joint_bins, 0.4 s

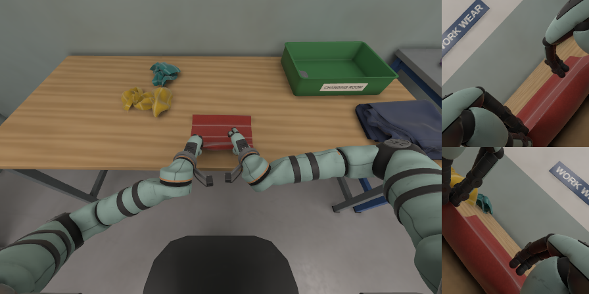R joints 64 43 -89 116 7 -87 127, 497 -43 29, 53 14 -84, 81 21 55, 44, tips 13 11 105, 17 67 105, 3 67 105. L joints 29 32 -51 124 4 -87 88, 470 72 48, 50 -7 -87, -86 12 -50, 0, tips 13 -31 106, 17 -43 106, 4 -43 106. Torso joints 224. Base. Head 0 48. Camera 147 0 535, 55 0 -84, 0 -100 0

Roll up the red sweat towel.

118 130 138 133 136 109 131 139 128 128 128 128 128 128 128 128 128 127 128 126 123 123 134 129 0 128 128 128 128 128 128 128 128 128 128 128 128 128 128 128
